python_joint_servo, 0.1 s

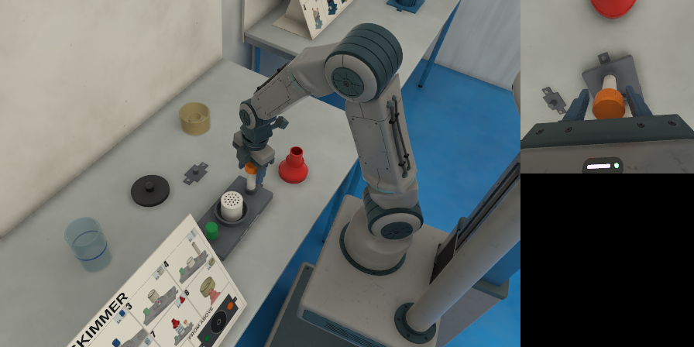R joints -24 18 -37 131 20 33 84, 425 -54 865, 4 0 -100, -92 38 -4, 60. Torso joints 452. Base. Camera 136 618 1739, 23 -60 -77, -90 -42 6
arm.servo_j([-0.419, 0.317, -0.638, 2.295, 0.358, 0.576, 1.470])
arm.gripper.move(0.060)
torso.move(0.452)
base.move(0.000, 0.000, 0.000)

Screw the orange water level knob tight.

arm.servo_j([-0.418, 0.317, -0.638, 2.295, 0.358, 0.576, 1.469])
arm.gripper.move(0.020)
